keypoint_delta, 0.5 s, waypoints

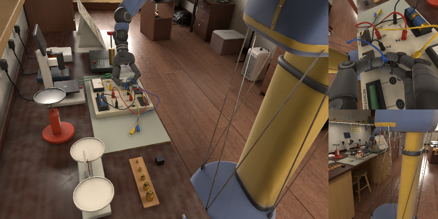R -129 609 1010, 22 70 -68, -96 26 -4, 0, tips 0 -10 159, 15 14 160, -15 1 157. Base. Camera 1431, 5 59 81, 100 -9 0

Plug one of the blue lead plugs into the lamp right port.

R500495499495514513495513515t500514492i500482489m500494496 B500500500
